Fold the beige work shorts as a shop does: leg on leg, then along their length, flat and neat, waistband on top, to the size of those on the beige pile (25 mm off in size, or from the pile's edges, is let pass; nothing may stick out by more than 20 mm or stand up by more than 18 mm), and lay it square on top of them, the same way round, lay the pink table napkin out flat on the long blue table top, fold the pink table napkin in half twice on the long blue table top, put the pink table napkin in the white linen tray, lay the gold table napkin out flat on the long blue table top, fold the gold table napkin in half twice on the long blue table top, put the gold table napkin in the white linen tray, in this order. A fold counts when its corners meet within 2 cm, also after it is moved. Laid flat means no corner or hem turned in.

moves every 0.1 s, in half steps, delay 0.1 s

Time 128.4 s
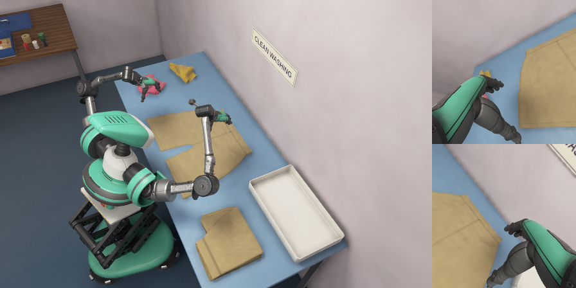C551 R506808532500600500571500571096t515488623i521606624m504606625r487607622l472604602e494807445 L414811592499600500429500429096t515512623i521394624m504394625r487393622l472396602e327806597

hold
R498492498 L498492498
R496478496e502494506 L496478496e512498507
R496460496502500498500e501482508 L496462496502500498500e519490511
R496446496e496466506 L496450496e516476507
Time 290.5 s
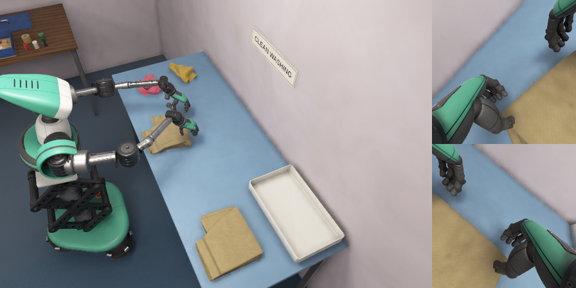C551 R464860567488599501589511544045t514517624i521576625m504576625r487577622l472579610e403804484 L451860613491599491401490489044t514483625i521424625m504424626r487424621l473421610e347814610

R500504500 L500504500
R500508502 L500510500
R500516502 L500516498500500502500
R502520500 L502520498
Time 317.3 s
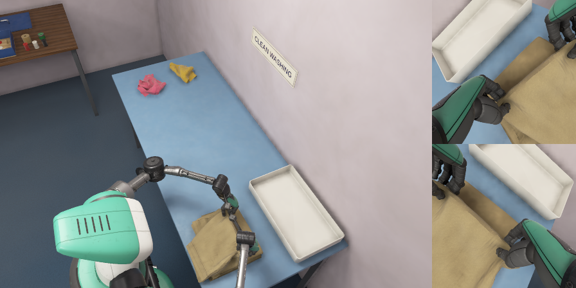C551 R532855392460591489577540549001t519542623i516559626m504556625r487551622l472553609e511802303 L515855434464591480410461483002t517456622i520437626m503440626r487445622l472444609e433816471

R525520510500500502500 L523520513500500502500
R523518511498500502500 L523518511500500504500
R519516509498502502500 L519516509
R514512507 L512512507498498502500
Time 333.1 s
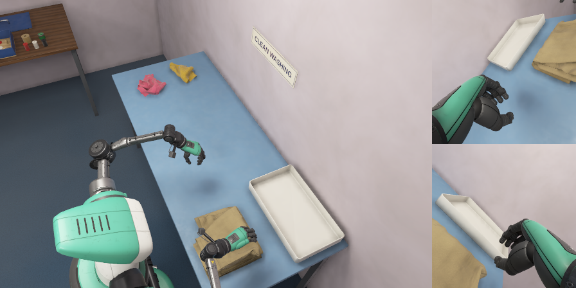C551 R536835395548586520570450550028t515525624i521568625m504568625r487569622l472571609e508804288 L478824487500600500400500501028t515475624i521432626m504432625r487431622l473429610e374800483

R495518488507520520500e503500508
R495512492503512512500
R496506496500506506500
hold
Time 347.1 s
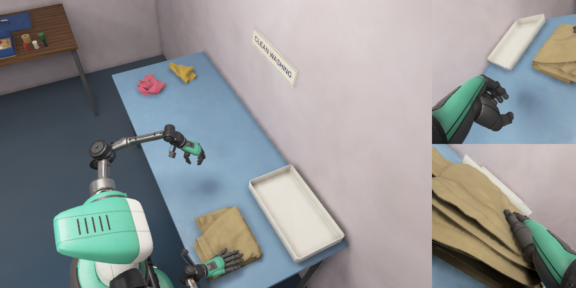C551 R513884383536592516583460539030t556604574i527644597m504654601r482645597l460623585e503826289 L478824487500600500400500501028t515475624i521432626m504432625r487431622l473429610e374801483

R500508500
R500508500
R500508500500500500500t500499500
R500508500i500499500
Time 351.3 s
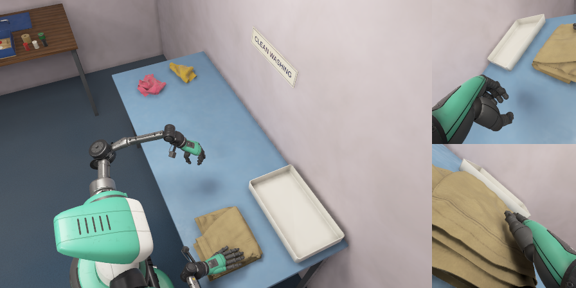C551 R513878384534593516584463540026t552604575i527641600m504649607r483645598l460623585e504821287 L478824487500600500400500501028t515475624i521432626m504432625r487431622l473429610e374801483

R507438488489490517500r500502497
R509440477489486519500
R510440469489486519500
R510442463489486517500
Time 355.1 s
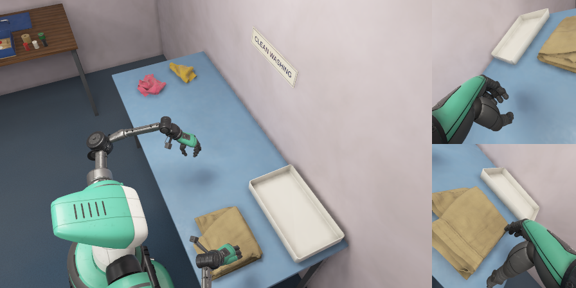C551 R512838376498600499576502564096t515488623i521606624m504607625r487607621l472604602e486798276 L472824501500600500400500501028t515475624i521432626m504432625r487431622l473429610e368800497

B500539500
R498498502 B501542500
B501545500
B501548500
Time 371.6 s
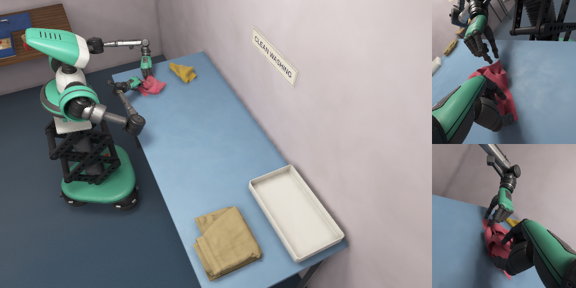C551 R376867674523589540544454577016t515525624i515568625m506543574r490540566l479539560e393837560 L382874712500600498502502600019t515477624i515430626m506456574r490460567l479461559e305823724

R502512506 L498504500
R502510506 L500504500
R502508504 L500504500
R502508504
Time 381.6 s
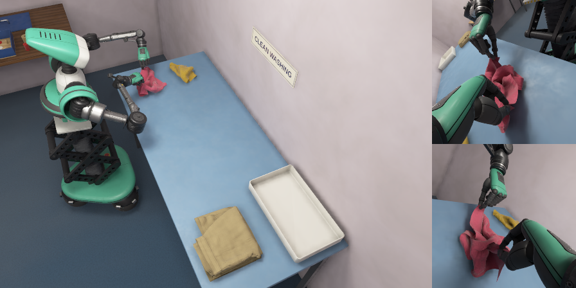C551 R383853666521593532552462577000t515540622i517554624m507545563r490543556l478542551e398827555 L380856712500600499482501598000t515460623i517446624m507455563r490457556l478459551e298817728

R528468474494504504500 L494464494500484500500
R530470472494504504500t504529486 L493466492500484500500
R530468472492504505500 L494468494500486500500
R530468474492504505500t504530485i505472484 L496468494500486500500
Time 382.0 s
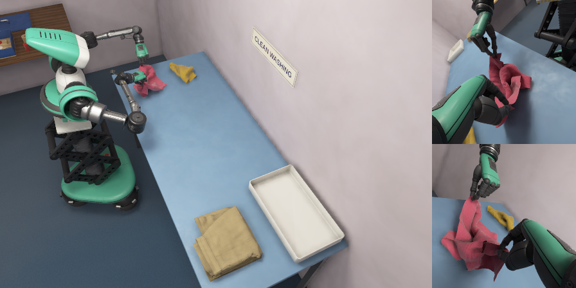C551 R388847661519594527555467577000t515539623i517553624m507545563r490543556l478542551e399822550 L379849711500600499472501596000t515460623i517446624m507455563r490457556l478459551e294815729

R532470474494504504500t504530485 L496468494500486500500
R532470474494504504500e502472476 L493468492502488500500
R530470474494504504500e502472476 L493468492502488500500
R530468474494504502500 L496466494500488500500
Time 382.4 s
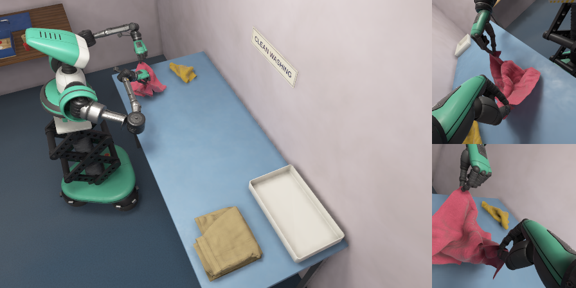C551 R395840654516596521559473576000t515540623i517554624m507545563r490543556l478542551e400817545 L378842709500600500462500592000t515460623i517446624m507455563r490457556l478459551e291813730

R530470474496504502500i506471484 L496468494500488500500
R529474476496504504500 L496472494500490500500
R523476478496504504500 L496476494500492500500
R517482483496502502500t504531484 L496480496500494500500
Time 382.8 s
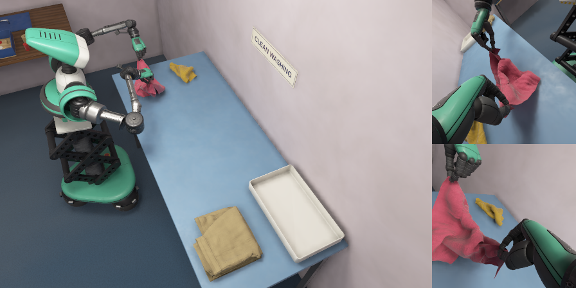C551 R401834649514597518562477575000t515539623i517554624m507545563r490543556l478542551e400813540 L377835708500600500454500589000t514460623i517446624m507455563r490457556l478459551e289811730

R513486489i506471483 L496486498500494500500
L498492498
R502498498
hold
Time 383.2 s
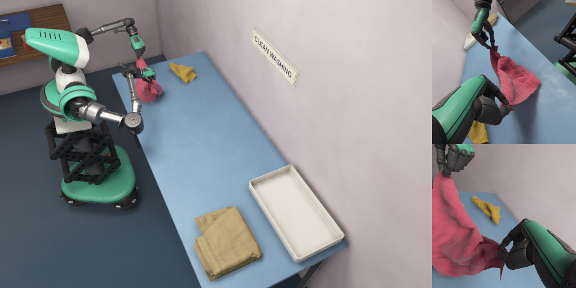C551 R404831646514598516563479575000t515539623i517554624m507545563r490543556l478542551e399811539 L376832707500600500450500587000t514460623i517446624m507455563r490457556l478459551e288810730

hold
hold
hold
hold
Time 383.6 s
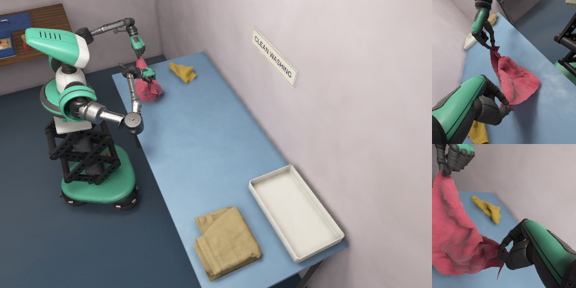C551 R404831646514598516563479575000t515539623i517554624m507545563r490543556l478542551e399811538 L376832707500600500450500587000t514460623i517446624m507455563r490457556l478459551e288810730

R504494498 L502494500
R506488494 L504488500498498500500e502488502
R511480489 L508480497498496498500e504488502
R513476487 L510474495498494498500
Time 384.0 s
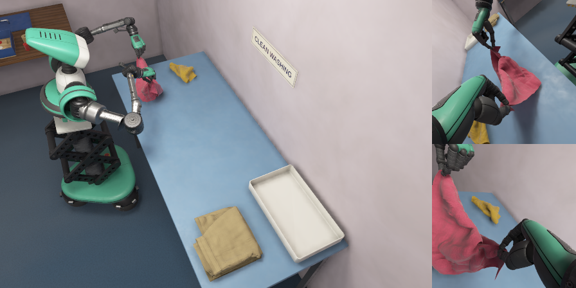C551 R405830645514598516563479575000t515539623i517554624m507545563r490543556l478542551e399811538 L377831707500600499450501586000t514460623i517446624m507455563r490457556l478459551e289809730

R519470485 L512470493498492496500
R521466481 L514466495496490496500
R521464481 L514464495496490496500
R521466481e495478486 L514464495496492498500
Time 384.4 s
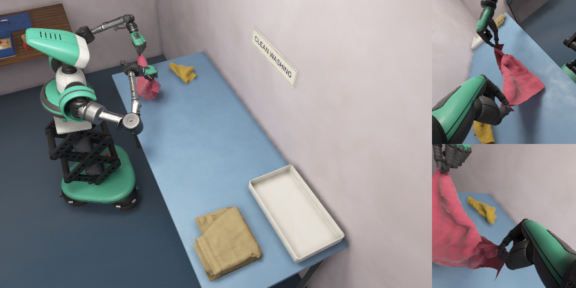C551 R409824642514598516563479575000t515539623i517554624m507545563r490543556l478542551e399808535 L380824706502600497445504583000t514460623i517446624m507455563r490457556l478459551e290808730

R521464481 L516464495496492498500
R521464481 L516464493496492496500
R521466481500502500500 L514464493498490496500
R521466481 L514464495498490496500
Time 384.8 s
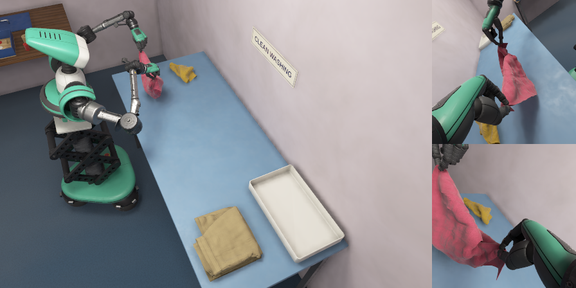C551 R414816638514598516563479575000t515539623i517554624m507545563r490543556l478542551e398805532 L383817705504600494440507579000t514460623i517446624m507455563r490457556l478459551e293806730

R521466483 L514464495496492496500
R521464483 L514464495496492496500
R521464481 L514464495496492498500
R521466481 L514464493498492498500
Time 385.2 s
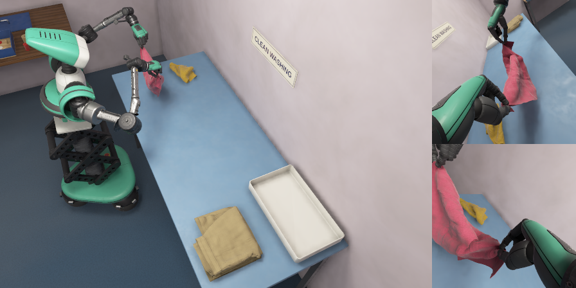C551 R418809634514598516563479575000t515539623i517554624m507545563r490543556l478542551e397802530 L386809704507599492435510575000t514460623i517446624m507455563r490457556l478459551e296805730

R519468483 L514468493498492496500
R515472485498500500500 L512472495498492496500
R511478489 L508478497498494498500
R508484493 L504484498498496498500
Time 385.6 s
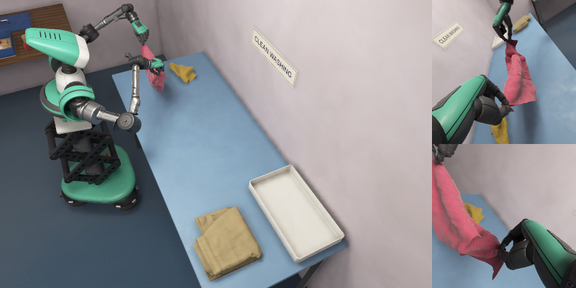C551 R422803630514598515563479575000t515539623i517554624m507545563r490543556l478542551e397800529 L389803703509599491431513571000t514460623i517446624m507455563r490457556l478459551e299803729

R504492496 L502492500
hold
hold
hold
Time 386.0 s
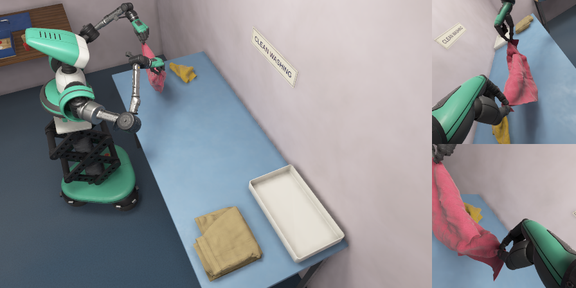C551 R423801630514598515563479575000t515539623i517554624m507545563r490543556l478542551e397799529 L389802702510599490430514570000t514460623i517446624m507455563r490457556l478459551e300802729

hold
hold
hold
hold
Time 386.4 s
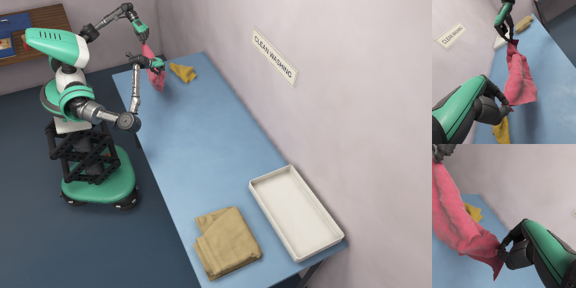C551 R423802630514598515563479575000t515539623i517554624m507545563r490543556l478542551e397800529 L389802702510599490430514570000t514460623i517446624m507455563r490457556l478459551e300802729

R498504502502500504500 L502494498
R498508502507502508500 L504488496498500498500
R496514504511504509500 L505480492496500498500
R494520504513504513500 L509474487496500496500i506530483
R492524507515504517500 L511466485496500494500
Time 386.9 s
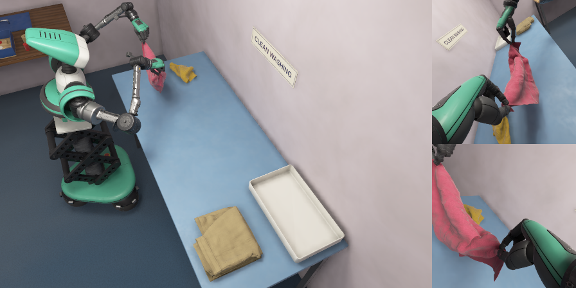C551 R422803630510598519565479573000t515539623i517554624m507545563r490543556l478542551e397801528 L390799702511599489430515570000t514460623i517446624m507455563r490457556l478459551e301802729

R492526507517504519500 L511462485496500494500
R490528507517504519500 L511462485494500494500t505469484
R490530507517506519500 L513462483494500494500
R491530509519506519500e486514477 L513462485494500494500
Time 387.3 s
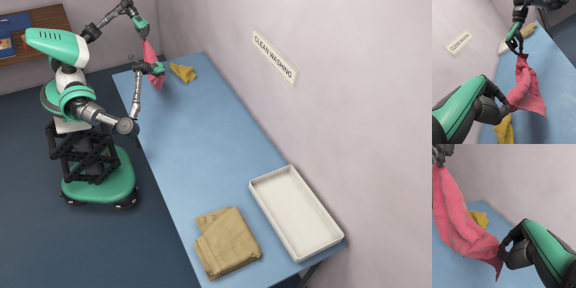C551 R420808632500596529569479569000t515539623i517554624m507545563r490543556l478542551e395805525 L392793699514598486431520570000t514460623i517446624m507455563r490457556l478459551e305800728

R493528508519504519500 L513462485494500494500
R492528507517504519500 L511462485493500492500e514486495
R490530507517506521500 L511462483495500492500e512482495
R489530509519506521500 L511462483496500494500
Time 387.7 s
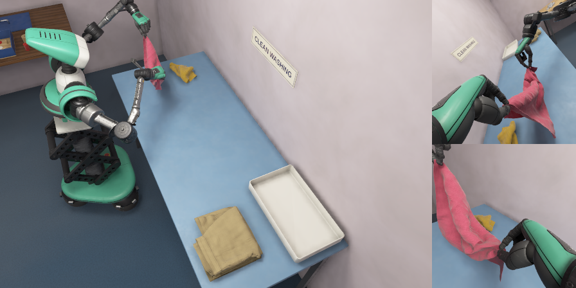C551 R418815635487589543575481563000t515539623i517554624m507545563r490543556l478542551e392809520 L396784695518596481432527568000t514460623i517446624m507455563r490457556l478459551e309798727

R491530509519504519500 L513462485494500494500
R492530507517504519500 L513462485494500494500
R490530507517506519500 L513464485494500494500
R490528507515506517500 L511466485496500494500
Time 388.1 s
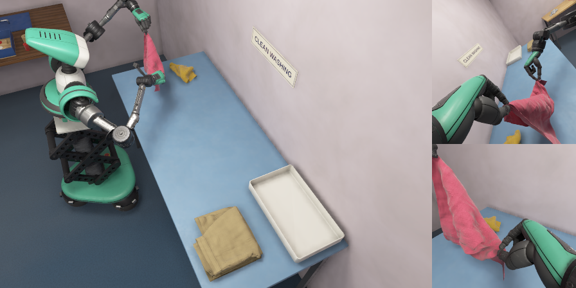C551 R415821637476580555580484558000t515539623i517554624m507545563r490543556l478542551e389813517 L398776692522595477433532567000t514460623i517446624m507455563r490457556l478459551e312794725

R492524507515504515500 L509470487496500494500
R494518504511502511500 L507476492
R496512502507502508500 L506486496498500496500
R498506502504502504500 L502492498
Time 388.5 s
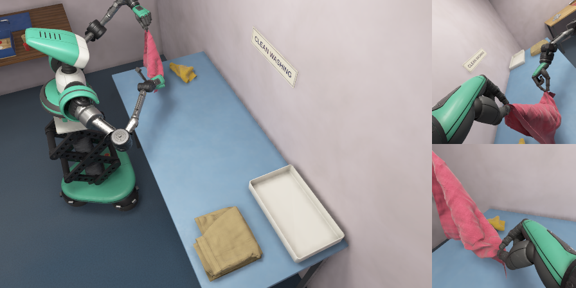C551 R414826638470571564583487554000t515539623i517554624m507545563r490543556l478542551e387816514 L401770689525593474434536566000t514459623i517446625m507455563r490457556l478459551e315792723

hold
hold
hold
hold
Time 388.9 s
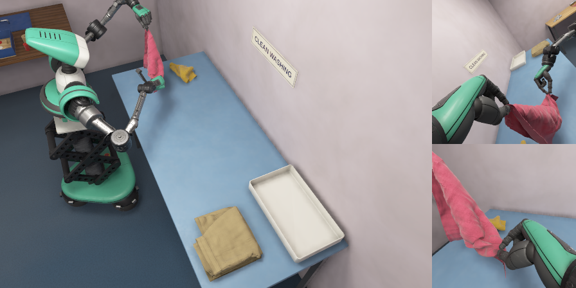C551 R413827639469569565584488553000t515539623i517554624m507545563r490543556l478542551e386816514 L401769689526593474435537566000t514459623i517446625m507455563r490457556l478459551e316792723

hold
Rt504529486i506472485r500500501
Rt502518493i503483492m500500502r500500503l501499502
Rt500501499i500500499m500499507r501496505l501499503
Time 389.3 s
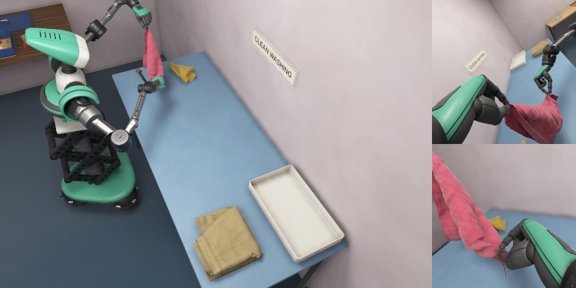C551 R413827639469569565584487553000t515539623i517554624m507545563r490543556l478542551e386816514 L401769689526593474435537566000t514459623i517446625m507455563r490457556l478459551e316792723

Rt500493501i499508501r500497508l500499505
Rt500492501i499509501l500499504
Rt500492502m500500502r500500504
Rt500494501i499505501m500500502r500500502l500500502
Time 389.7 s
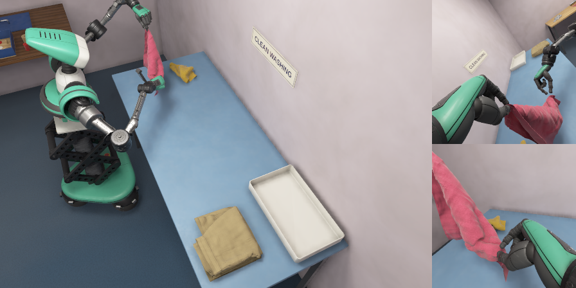C551 R413827639469569565584487553002t515535624i516559625m507544570r490540564l478540556e386816514 L401769689526593474435537566000t514459623i517446625m507455563r490457556l478459551e316792723

Rt500492500i499508500m500500502r500500502
Rm500500502l500500502
Rm499500502
hold
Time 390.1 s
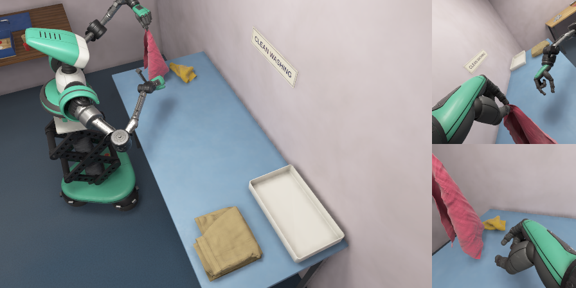C551 R413827639469569565584487553015t515526624i515568625m507544572r490540566l478540558e386816514 L401769689526593474435537566000t514459623i517446625m507455563r490457556l478459551e316792723

Rm500500502l501499501
Rt500496500i500504500m500500501
Rt500492500i500507500
hold
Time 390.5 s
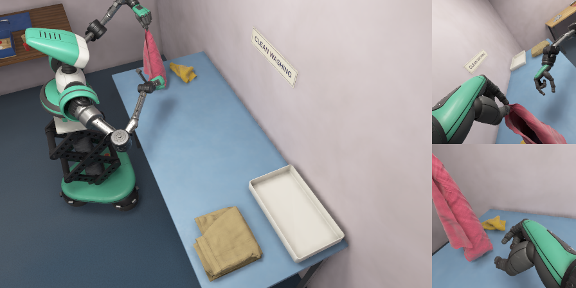C551 R413827639469569565584487553019t515524624i515570625m506544574r490540566l479539560e386816514 L401769689526593474435537566000t514459623i517446625m507455563r490457556l478459551e316792723

hold
hold
hold
hold
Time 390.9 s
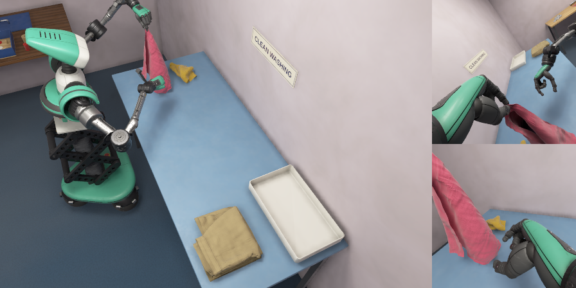C551 R413827639469569565584487553029t515517624i515576625m506544574r490540566l479539560e386816514 L401769689526593474435537566000t514459623i517446625m507455563r490457556l478459551e316792723

hold
hold
hold
hold
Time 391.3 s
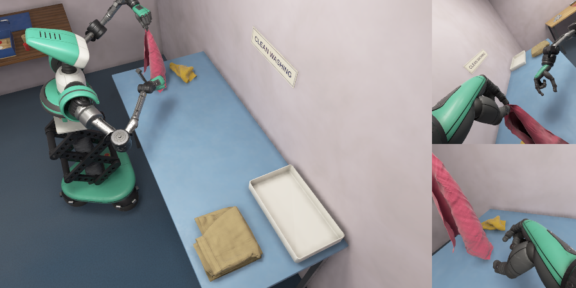C551 R413827639469569565584487553029t515517624i515577625m506544574r490540566l479539560e386816514 L401769689526593474435537566000t514459623i517446625m507455563r490457556l478459551e316792723

hold
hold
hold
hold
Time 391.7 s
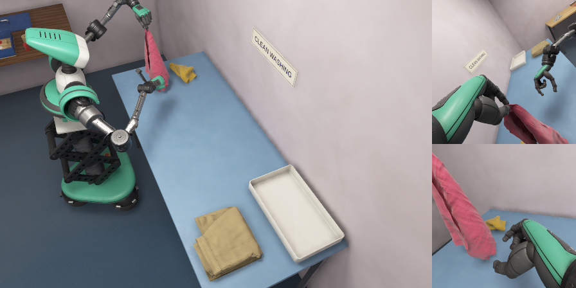C551 R413827639469569565584487553029t515517624i515577625m506544574r490540566l479539560e386816514 L401769689526593474435537566000t514459623i517446625m507455563r490457556l478459551e316792723

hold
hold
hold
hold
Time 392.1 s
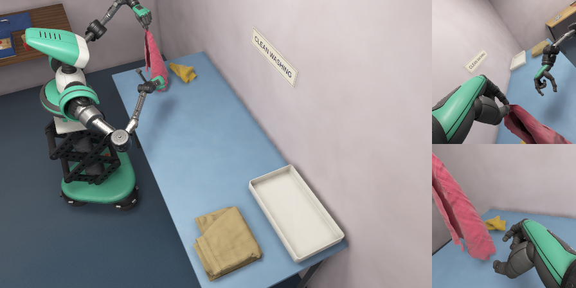C551 R413827639469569565584487553029t515517624i515577625m506544574r490540566l479539560e386816514 L401769689526593474435537566000t514459623i517446625m507455563r490457556l478459551e316792723

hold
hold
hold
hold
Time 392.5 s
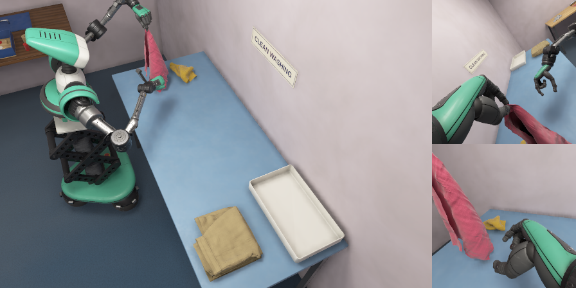C551 R413827639469569565584487553029t515517624i515577625m506544574r490540566l479539560e386816514 L401769689526593474435537566000t514459623i517446625m507455563r490457556l478459551e316792723

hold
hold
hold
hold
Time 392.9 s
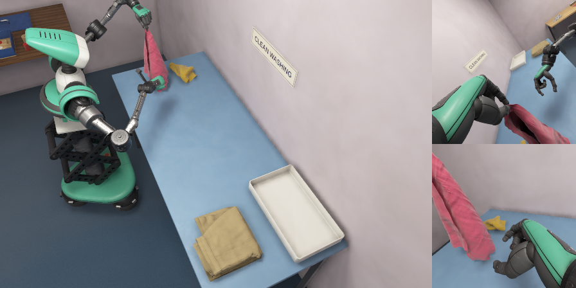C551 R413827639469569565584487553029t515517624i515577625m506544574r490540566l479539560e386816514 L401769689526593474435537566000t514459623i517446625m507455563r490457556l478459551e316792723

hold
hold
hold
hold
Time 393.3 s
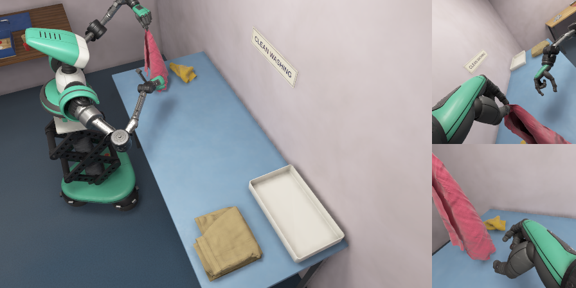C551 R413827639469569565584487553029t515517624i515577625m506544574r490540566l479539560e386816514 L401769689526593474435537566000t514459623i517446625m507455563r490457556l478459551e316792723

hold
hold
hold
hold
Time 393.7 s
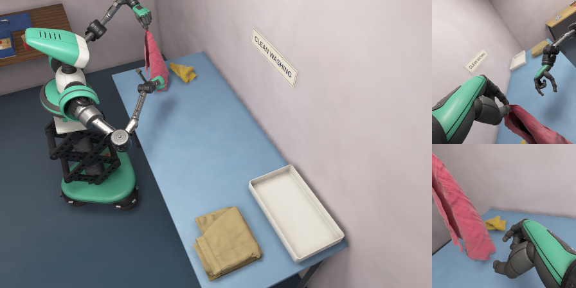C551 R413827639469569565584487553029t515517624i515577625m506544574r490540566l479539560e386816514 L401769689526593474435537566000t514459623i517446625m507455563r490457556l478459551e316792723

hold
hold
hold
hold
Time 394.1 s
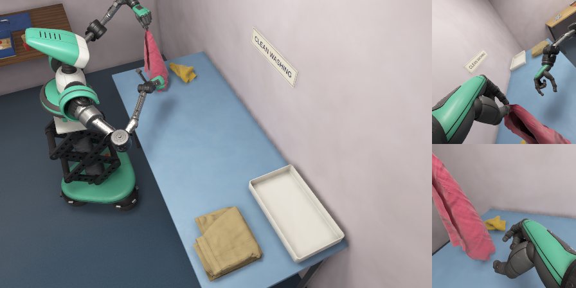C551 R413827639469569565584487553029t515517624i515577625m506544574r490540566l479539560e386816514 L401769689526593474435537566000t514459623i517446625m507455563r490457556l478459551e316792723

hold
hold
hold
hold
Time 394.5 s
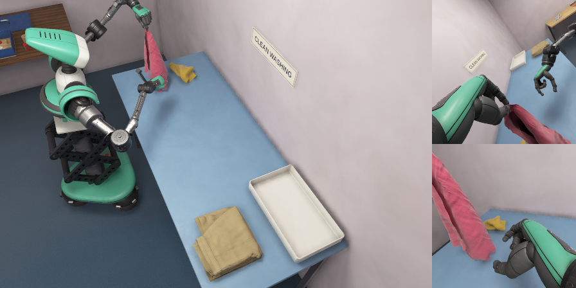C551 R413827639469569565584487553029t515517624i515577625m506544574r490540566l479539560e386816514 L401769689526593474435537566000t514459623i517446625m507455563r490457556l478459551e316792723

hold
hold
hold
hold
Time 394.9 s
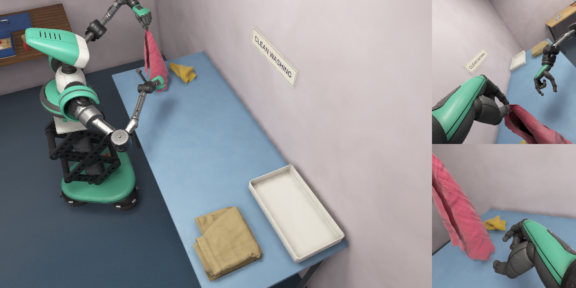C551 R413827639469569565584487553029t515517624i515577625m506544574r490540566l479539560e386816514 L401769689526593474435537566000t514459623i517446625m507455563r490457556l478459551e316792723

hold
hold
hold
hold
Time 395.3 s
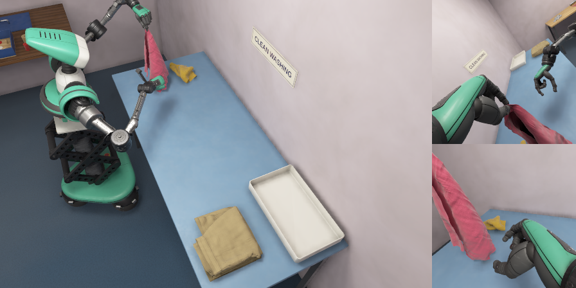C551 R413827639469569565584487553029t515517624i515577625m506544574r490540566l479539560e386816514 L401769689526593474435537566000t514459623i517446625m507455563r490457556l478459551e316792723

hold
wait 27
R494502504
R491504513502504500500t500501500
R485508521504508502500
